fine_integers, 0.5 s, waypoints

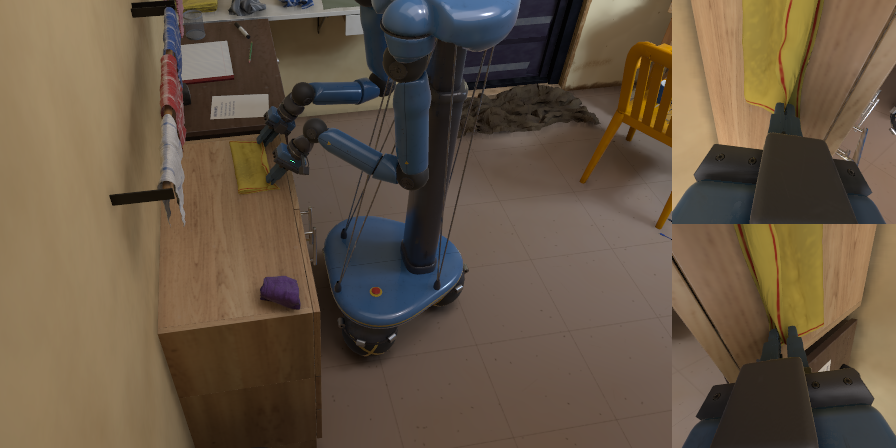R 447 -127 826, 64 0 -77, 77 1 64, 13. L 439 74 825, 65 0 -76, -76 0 -65, 3. Base. Camera 507 1588 2124, -13 -70 -71, -98 17 1
44687,-12651,82583,18096,18218,6581,1347,43863,7358,82549,-18161,18133,-6646,268,0,0,0

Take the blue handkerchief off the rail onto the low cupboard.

44474,-12760,82522,18088,18210,6585,1334,43716,7351,82534,-18158,18133,-6646,1268,0,-25,0
